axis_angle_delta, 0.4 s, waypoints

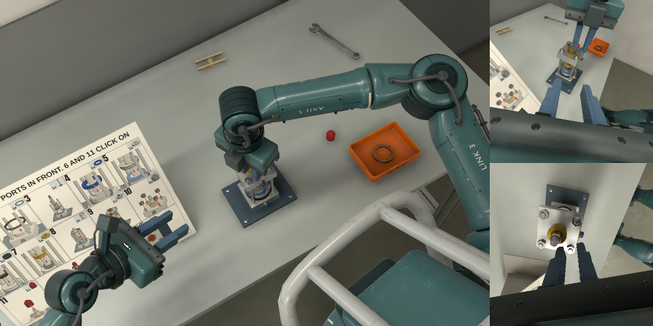R 466 3 178, 0 1 -100, -91 -42 -1, 18. L 418 180 228, 31 -83 -47, -94 -35 -1, 30. Base. Camera 43 138 1019, 46 -14 -88, -47 -88 -11

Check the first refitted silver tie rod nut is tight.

right position: -0.1 -2.2 0.1; rotation: -0.01 -0.01 1.00 48.1
left position: 0.0 0.0 0.0
base: 0.0 0.0 0.0
